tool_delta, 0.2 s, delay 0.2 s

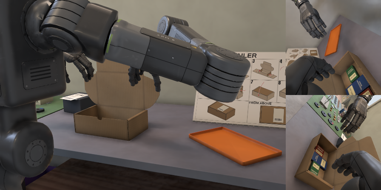R -1 219 1096, 5 96 29, -80 -13 58, 80, tips 15 -1 125, 21 94 126, 4 94 125, -13 94 122, -27 94 107. L -253 219 1259, 25 96 16, -86 14 50, 80, tips 14 1 124, 21 -94 125, 4 -94 125, -13 -94 122, -28 -96 107. Base. Camera 427, -1 22 97, 100 4 0

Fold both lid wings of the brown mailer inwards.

R499502501500500500499t500501500i500499500r500500500l500502499 L499502501500500500500t500500500i500500500m500500500r500500500l501500500 B511516548
